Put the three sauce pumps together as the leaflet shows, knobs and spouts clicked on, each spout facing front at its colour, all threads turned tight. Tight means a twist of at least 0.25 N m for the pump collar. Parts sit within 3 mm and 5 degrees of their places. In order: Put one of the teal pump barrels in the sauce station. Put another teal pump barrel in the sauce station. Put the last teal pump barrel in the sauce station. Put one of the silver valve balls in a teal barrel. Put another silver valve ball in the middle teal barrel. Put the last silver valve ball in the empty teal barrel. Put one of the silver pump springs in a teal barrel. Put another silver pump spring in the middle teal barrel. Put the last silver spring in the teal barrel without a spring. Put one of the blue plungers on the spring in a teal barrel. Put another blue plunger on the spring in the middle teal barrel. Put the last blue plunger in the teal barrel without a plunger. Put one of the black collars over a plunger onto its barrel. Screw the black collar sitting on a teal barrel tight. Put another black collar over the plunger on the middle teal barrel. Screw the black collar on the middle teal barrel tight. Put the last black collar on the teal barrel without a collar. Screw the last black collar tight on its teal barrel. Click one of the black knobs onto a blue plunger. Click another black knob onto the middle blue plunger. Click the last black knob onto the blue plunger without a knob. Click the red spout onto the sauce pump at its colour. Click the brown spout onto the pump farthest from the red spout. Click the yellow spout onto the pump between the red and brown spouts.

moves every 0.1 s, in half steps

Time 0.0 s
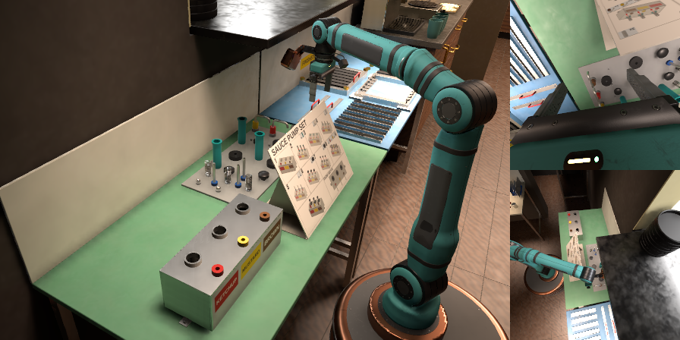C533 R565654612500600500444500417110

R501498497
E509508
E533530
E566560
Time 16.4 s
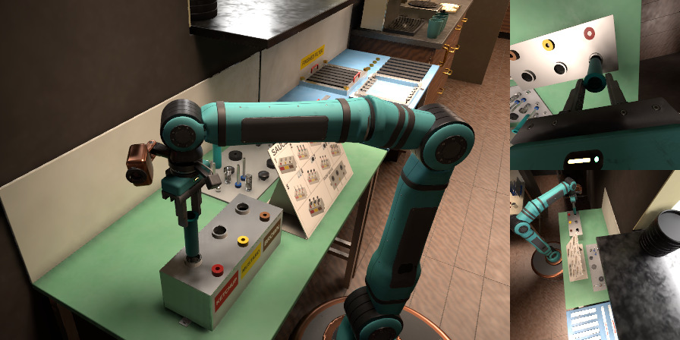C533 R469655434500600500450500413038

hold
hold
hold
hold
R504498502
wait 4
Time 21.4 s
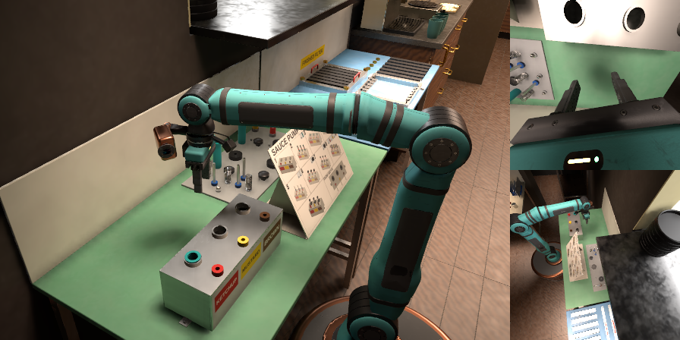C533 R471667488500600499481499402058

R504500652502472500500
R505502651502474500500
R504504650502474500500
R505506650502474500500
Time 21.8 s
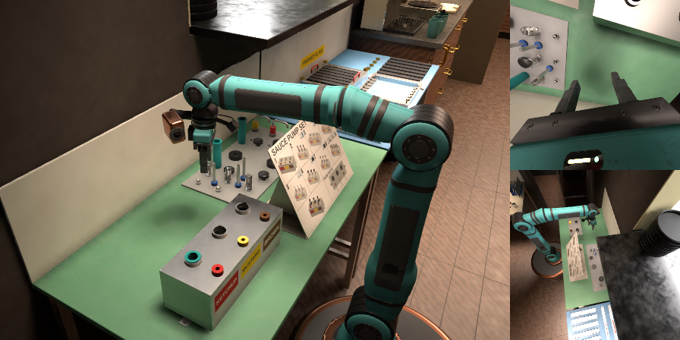C533 R471667512500600499496499400058

R505508650502474500500
R505508650502474500500
R505512650502474500500
R505512649502474500500
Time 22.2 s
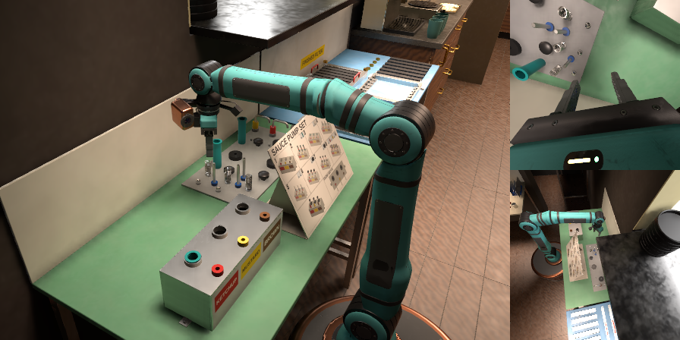C533 R471669536500600499510499401058

R505516648502474500500
R505518647502474498500
R503522646502474498500
R504528641502474499500
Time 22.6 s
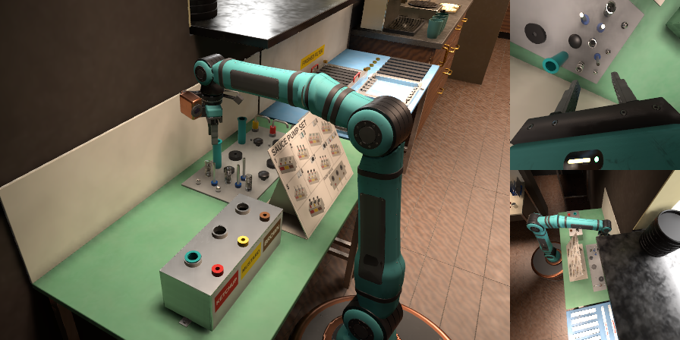C533 R472672560500600500525500403058

R503532633502476501500
R503536612502480501500
R501538587502484501500
R502534555
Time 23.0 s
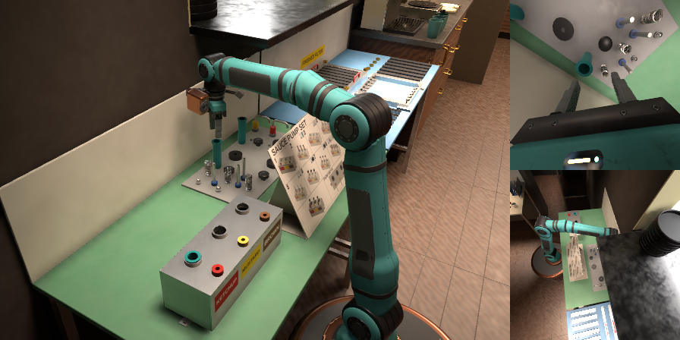C533 R472678579500600500536500407058

R502528531
R501516512
hold
hold
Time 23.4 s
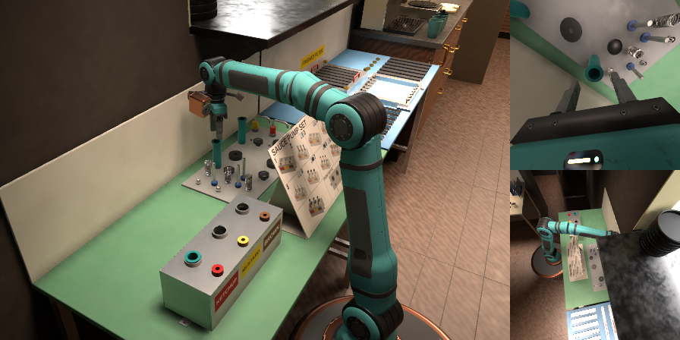C533 R472682583500600500538500408058

hold
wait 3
R500496496
R498496495
hold
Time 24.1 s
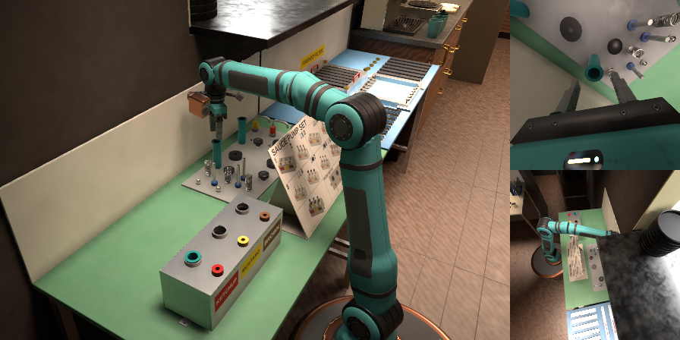C533 R472682583500600500538500408058

hold
hold
R503510499
R504522500
R504534502
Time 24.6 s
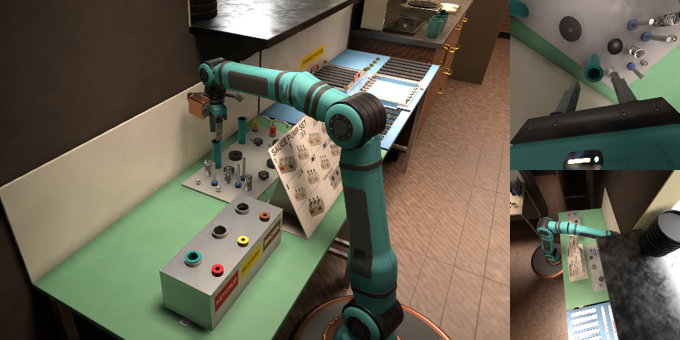C533 R472683583500600500538501408058

R504538502
R503532499
R503522499
hold
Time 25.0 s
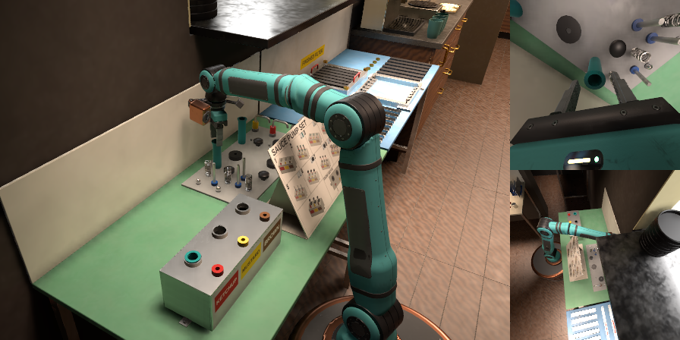C533 R472688584500600500538500408058

R501504498
R501500498
R501498498500498500460
R502498496500498500460
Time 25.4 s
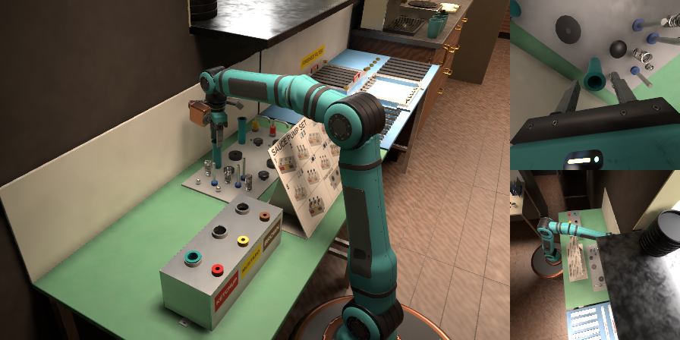C533 R473690584500600500538500408058

R501498498500500500460
R501498498500500500462
hold
hold
hold
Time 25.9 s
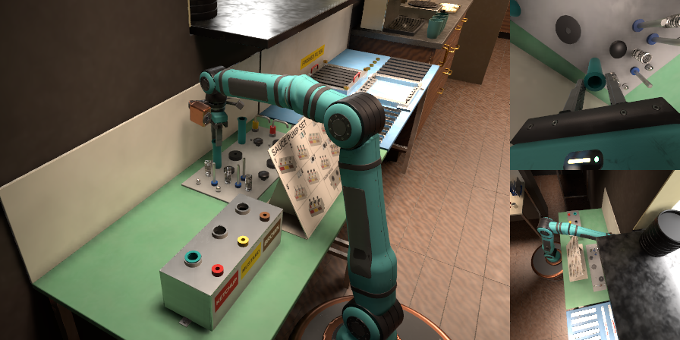C533 R473690584500600500539500408037

hold
R502482496
R501464494
R502438481500504500500
R504418467500510500500
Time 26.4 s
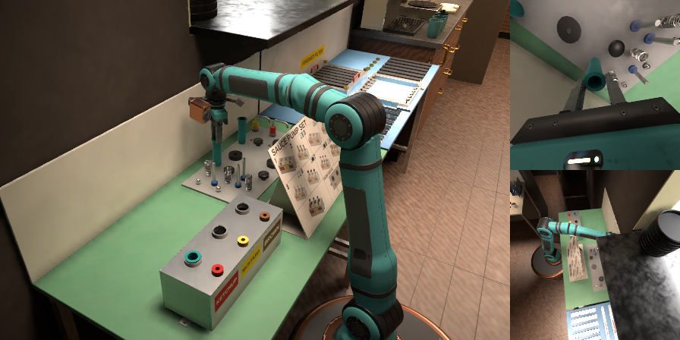C533 R473687583500600500539500408037

R506406441500516500500
R506404416501522498500
R510408397501524498500
R509416385500526500500
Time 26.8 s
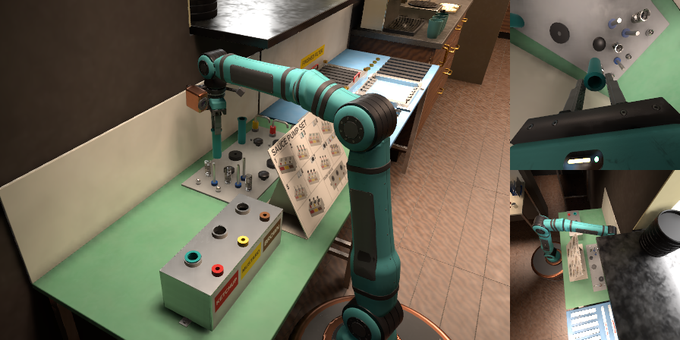C533 R473673574500600500530500405037

R511424379500528500500
R512432374500528500500
R512442370500528500500
R514448367500528500500
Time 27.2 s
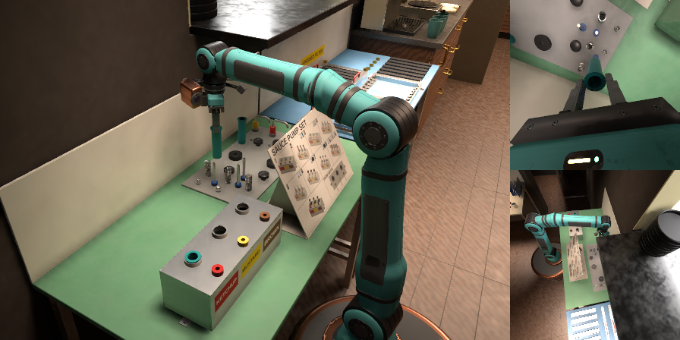C533 R475660552501600501513501401037

R514454363498528502500
R515460363498528500500
R514464362498528500500
R514468362498528500500
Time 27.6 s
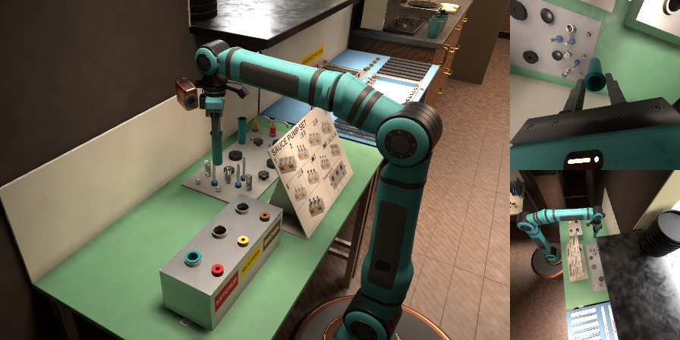C533 R477653530501600501497501400037

R515470359498528502500
R516474359500528502500
R516478358500526502500
R515482360498526500500
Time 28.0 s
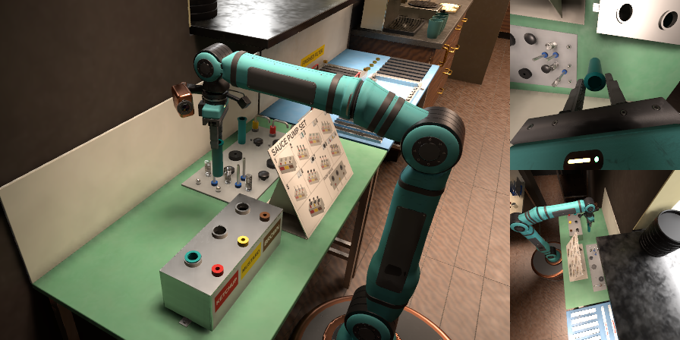C533 R479649508500600501482501402037

R516486359498526500500
R515490359498528500500
R516494356498528501500
R514498359498528501500
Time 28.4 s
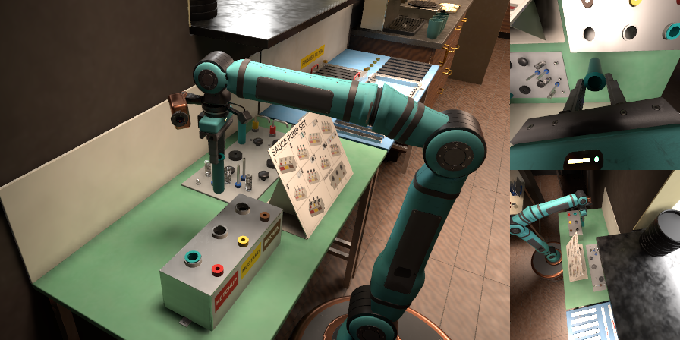C533 R481648488500600501469501405037

R515504365498526501500
R514510374498524501500
R512520394498520501500
R511526417498514501500
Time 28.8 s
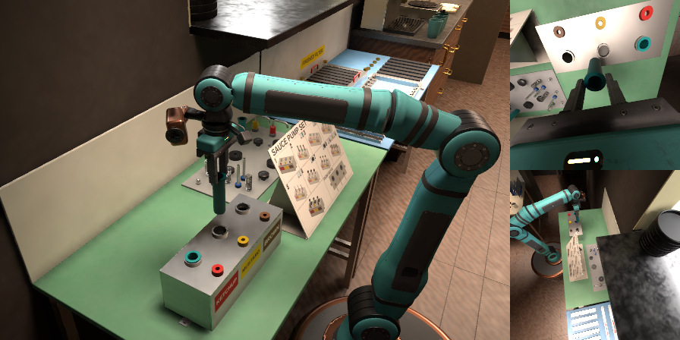C533 R483649464500600501454501411037

R507528447498510501500
R504524470
R501516486
hold
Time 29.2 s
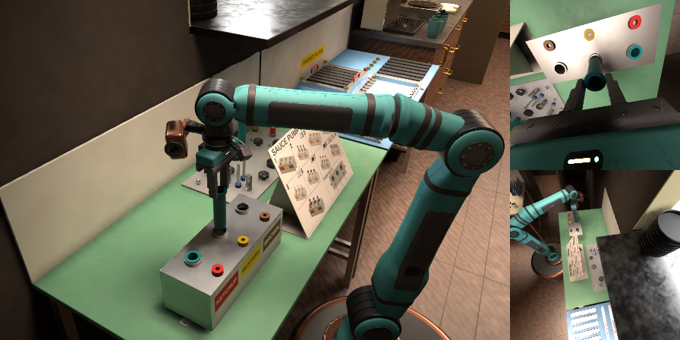C533 R484654458500600500451500413037

hold
hold
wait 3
R505498501
hold
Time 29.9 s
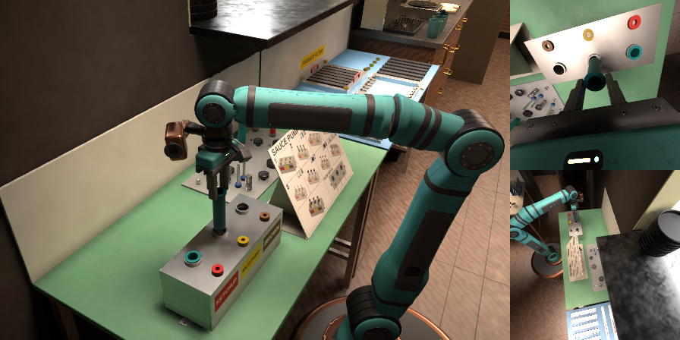C533 R484654457500600500451500413037

hold
hold
hold
R501506502
R501516502
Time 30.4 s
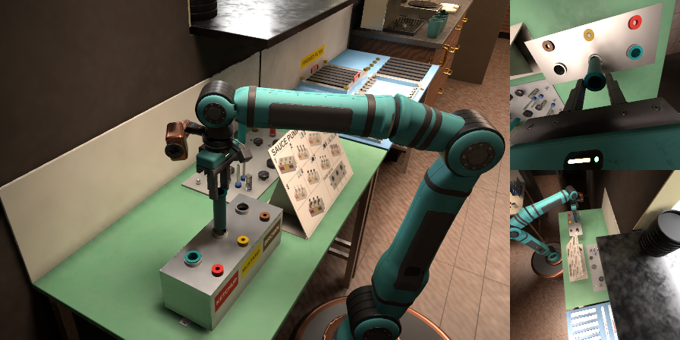C533 R484655458500600500451500413037

R501522502
R502526499
R502526499
R502526499
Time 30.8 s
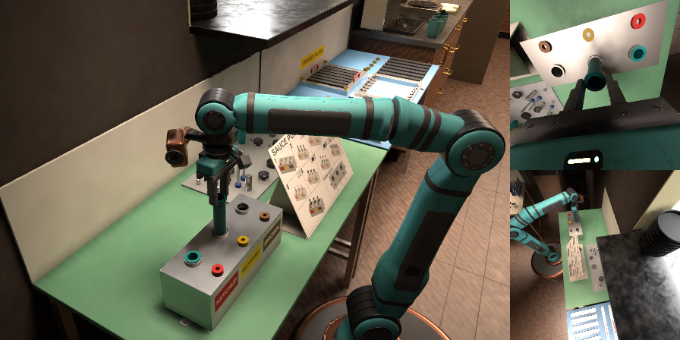C533 R484659458500600500450500413037

R503522501
R503520501
hold
hold
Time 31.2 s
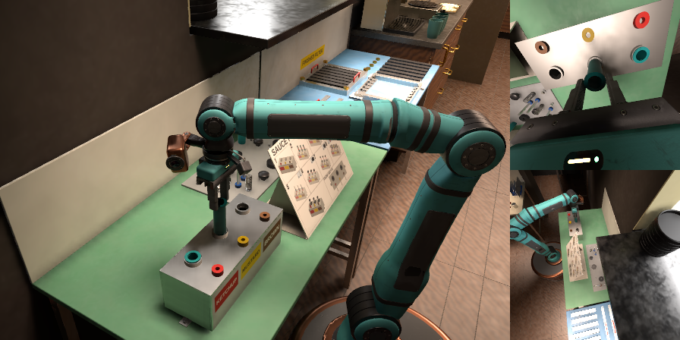C533 R484662458500600500451500413037

hold
hold
R502514499
R502534499
R502562499
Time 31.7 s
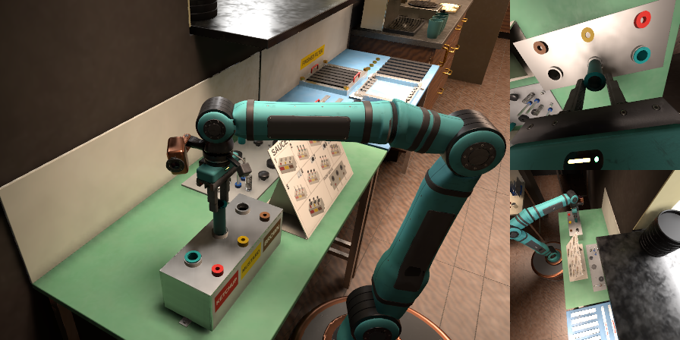C533 R484665458500600500450500413037

R504582500
R503584501
R503576501
R502558499
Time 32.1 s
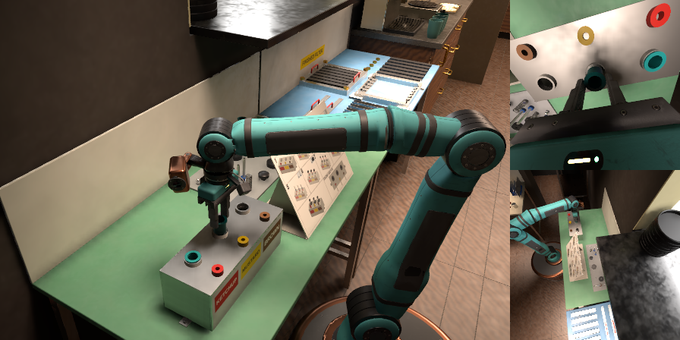C533 R484678458500600500451500413037

R503540498500500500514
R502520499
hold
hold
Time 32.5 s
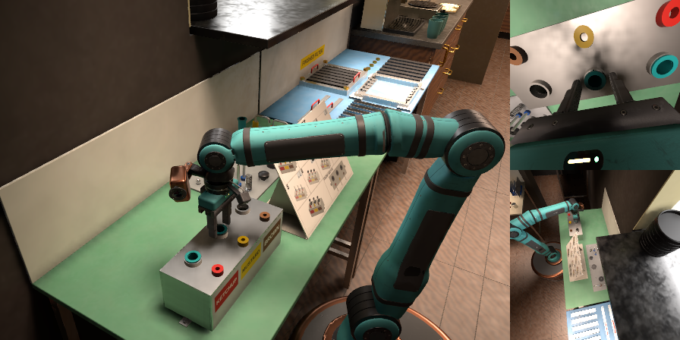C533 R484683458500600500451500413051

R503496501
R503484501
R504468502
R503454512501498502500
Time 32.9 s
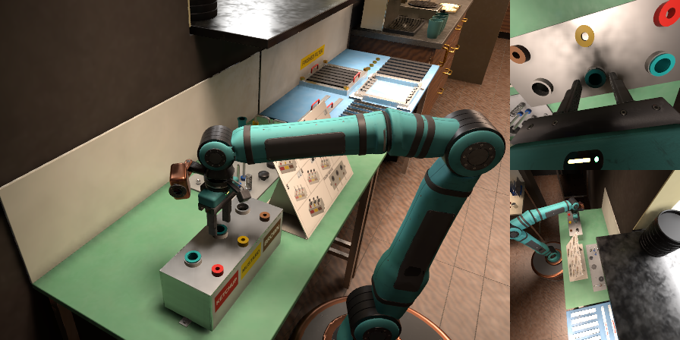C533 R484680458500600500451500413051

R505448532501496502500
R505452564501490502500
R505458597502484504500
R508470623502480504500
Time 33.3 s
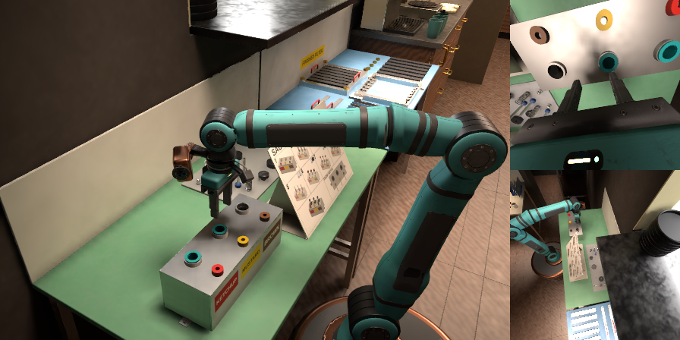C533 R484673469499600500456500410051

R508478639502478505500
R510488646504478505500
R511494649504478505506
R511500649503478505500
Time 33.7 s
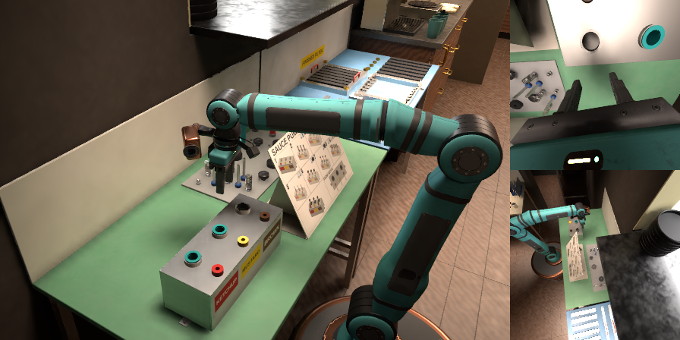C533 R485671489496600500466499406051

R510502650505478505500
R511506650504478504500
R511508650504478504500
R511510650504476504500
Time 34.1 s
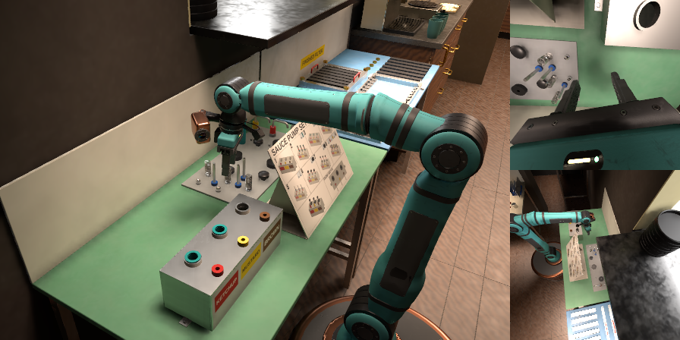C533 R487672516493600501479499402057

R511512649503476505500
R511514648503478505500
R512516650503478505500
R512516649502478505500
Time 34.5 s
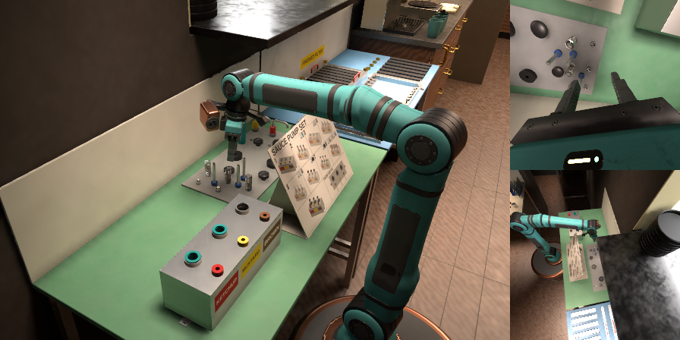C533 R489675540490599500492499400057

R512516649502478505500
R511518648502478505500
R512518647501478505500
R511518646501478506500
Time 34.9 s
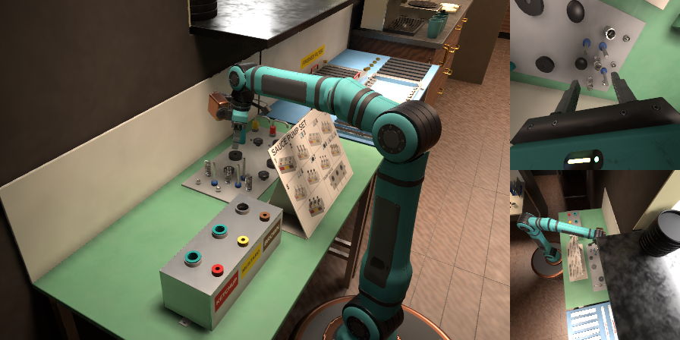C533 R490677564486599499504499400057

R512516645502478504500
R512516645502478504500
R511514644501478504500
R510512645501478504500
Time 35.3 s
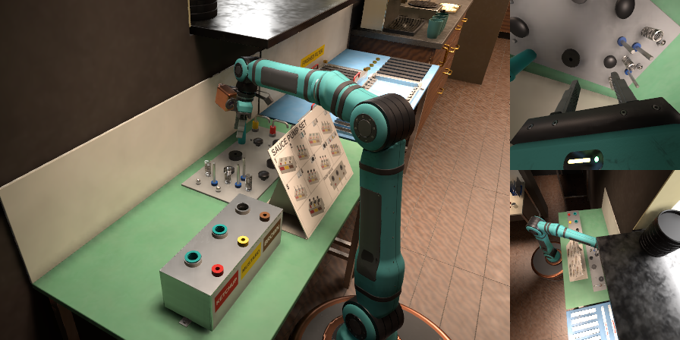C533 R492680587484599497517499401057

R510510645501478504500
R508506646501478502500
R510500645501478502500
R508494638500480500500
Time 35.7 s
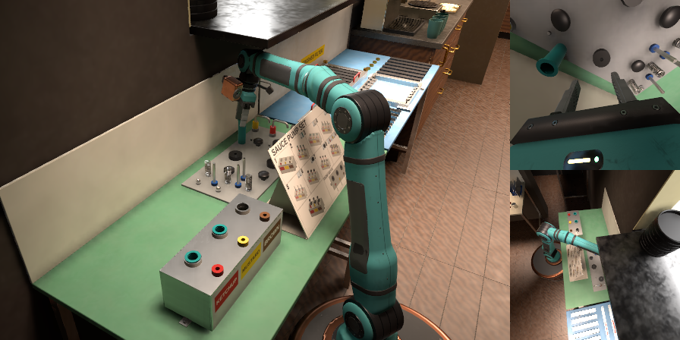C533 R493681611483598494529499404057

R507492627500482500500
R504492606502484499500
R501496583502488499500
R501502556502492499500
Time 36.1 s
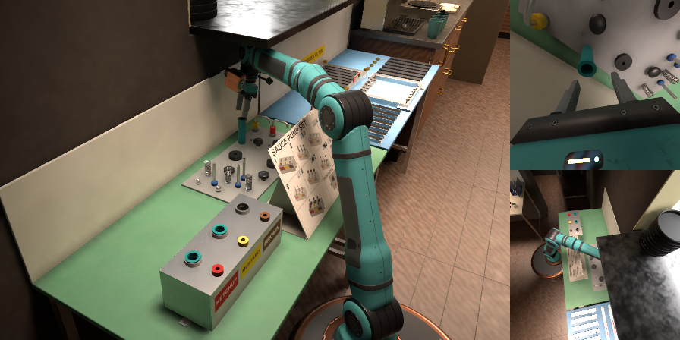C533 R494681628484598493537499407057

R501506532502494499500
R500506515
hold
R500500500
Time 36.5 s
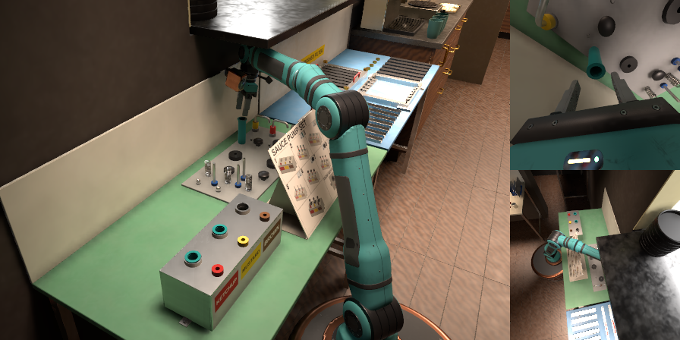C533 R494682632484598493539500408057

hold
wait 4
R500496496
R499496494
hold
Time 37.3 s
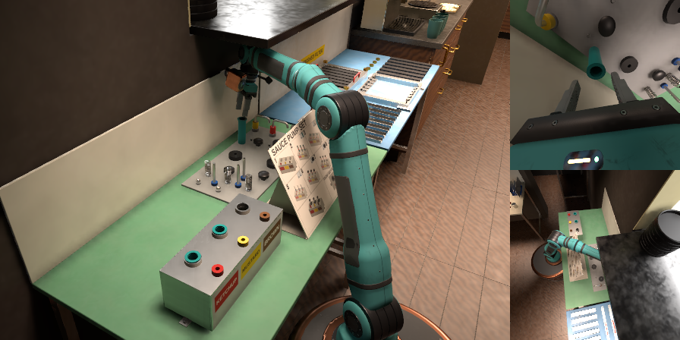C533 R493682632484599493539500408057

hold
hold
hold
R503508497
R505520496
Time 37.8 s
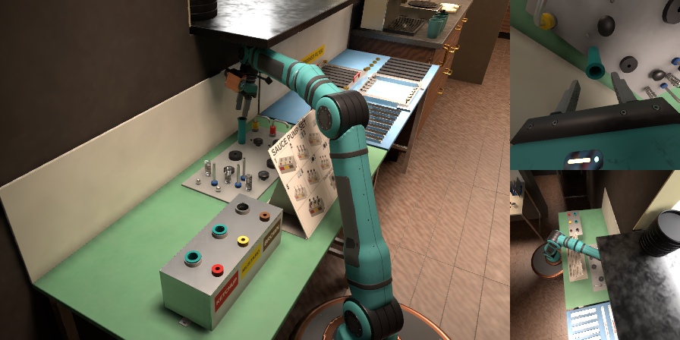C533 R493683631484599493539500408057

R507532495
R506536493
R504530494
R503520497
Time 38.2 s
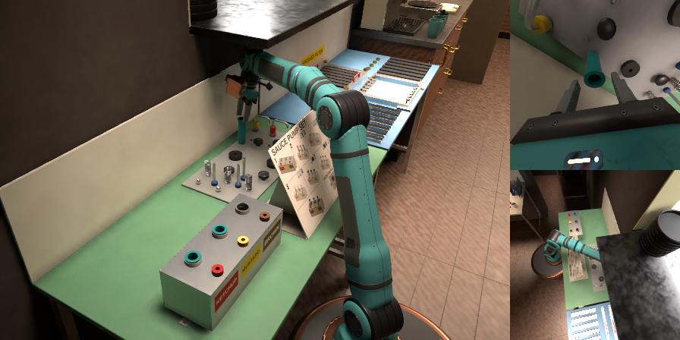C533 R494689631484599493539500408057

R501510497
hold
hold
R501496497500500500460
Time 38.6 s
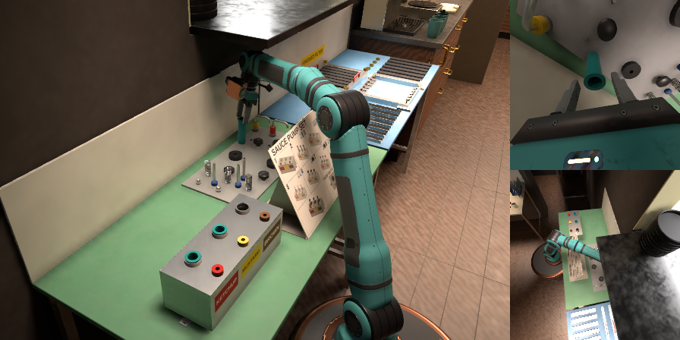C533 R494690631484599493539500408057

R501496497500500500460
R501496497500500500460
R501498497500500500462
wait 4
R501482497
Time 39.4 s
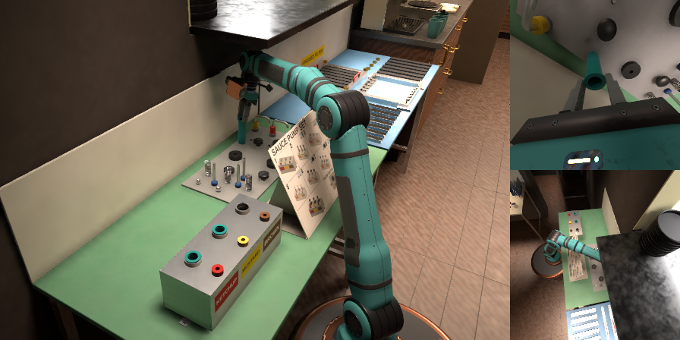C533 R494690631484598493539499408038

R499468494
R498456479501504502500
R495456458501510502500
R490464426500518504500
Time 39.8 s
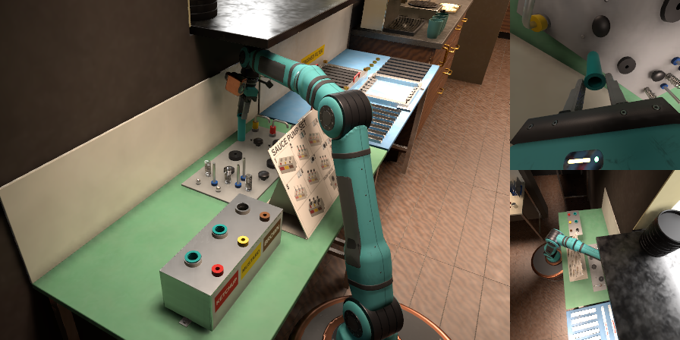C533 R494684627484598493536500407038

R482474396499526507500
R477482371499530507500
R477486358497532508500
R477484352497532508500
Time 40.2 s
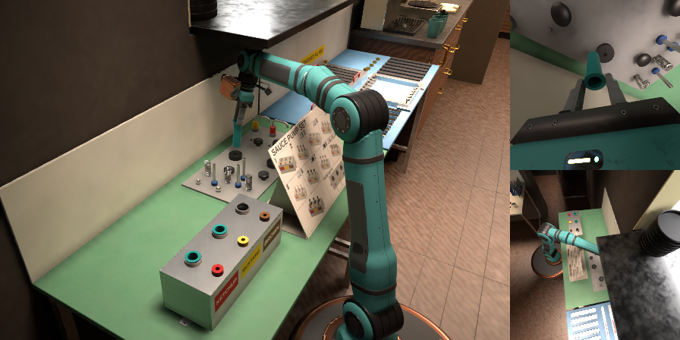C533 R490681607479598496520500402038

R479480351498534508500
R480472352500532507500
R483464353499530505500
R487456356501528504500
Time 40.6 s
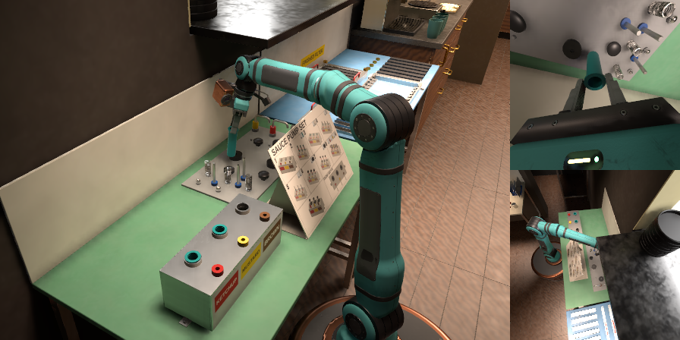C533 R487677584475597500502500400038

R489450356500528503500
R493446358500526503500
R498446358498526501500
R501446358498524501500
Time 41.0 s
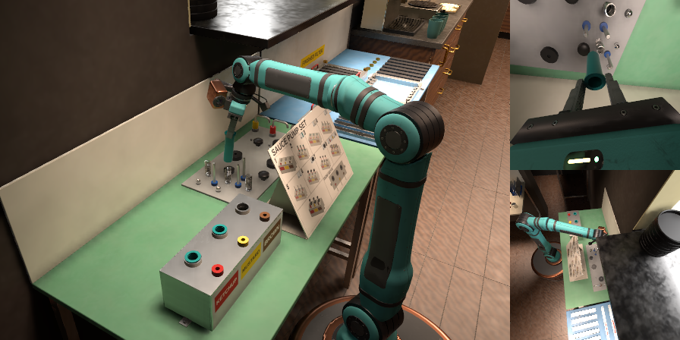C533 R486669561475597504487500401038

R504446357500524500500
R508448357500522500500
R514450357499522499500
R518452357497520497500
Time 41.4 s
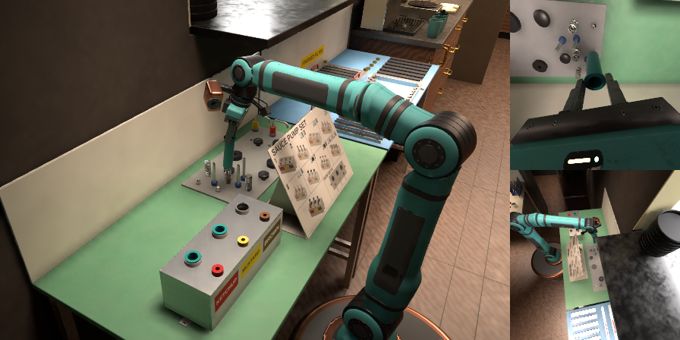C533 R487661538476597507474501403038

R521454357497520497500
R523456357498520496500
R528458356498520496500
R529462355496520495500
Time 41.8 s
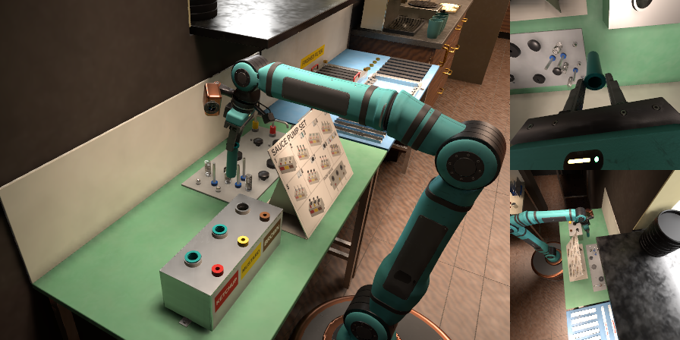C533 R490655515479597509463501407038

R533466355496518495500
R533474359497518494500
R533480368496516494500
R530492385496514494500
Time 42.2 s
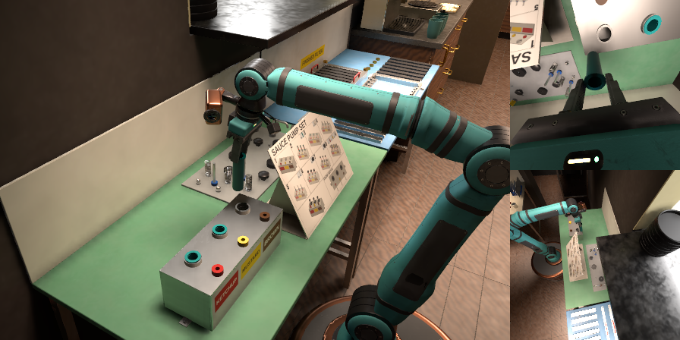C533 R495651493483598510454501411038

R526504407495510496500
R519514437
R512518464498504499500
R507514483
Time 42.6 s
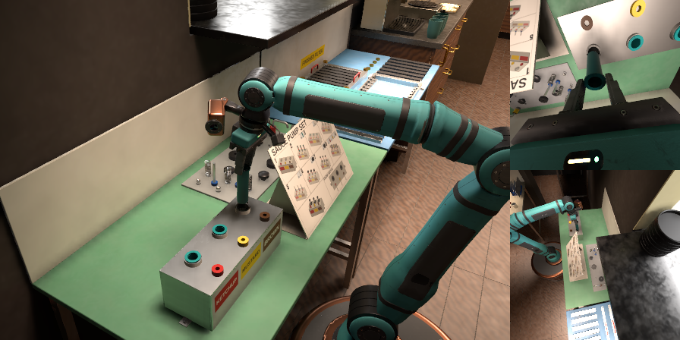C533 R498653483485598509451500413038

hold
hold
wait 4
R502500500
hold
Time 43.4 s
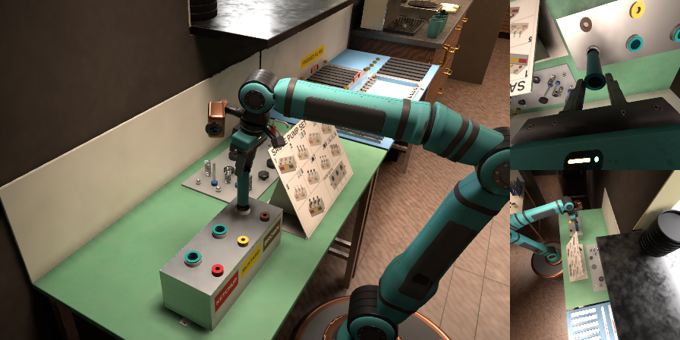C533 R498654483485598509451500413038

hold
hold
R502506499
R503516497
R503524497
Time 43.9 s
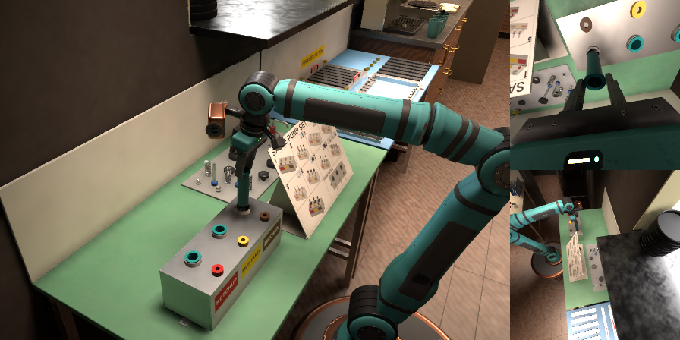C533 R498655483485598509451500413038

R503526497
R502526499
R502526499
R502524499
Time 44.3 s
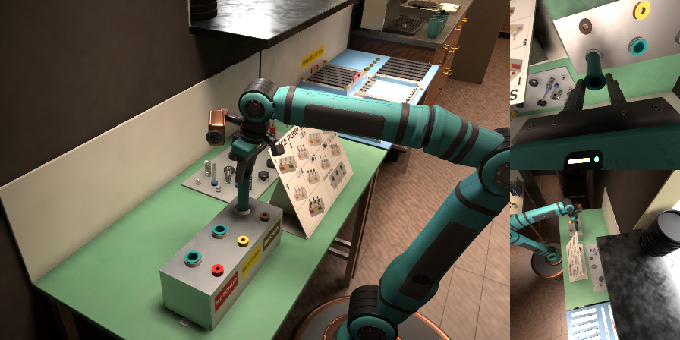C533 R498660482485598509451500413038

R502518499
R502510499
hold
hold
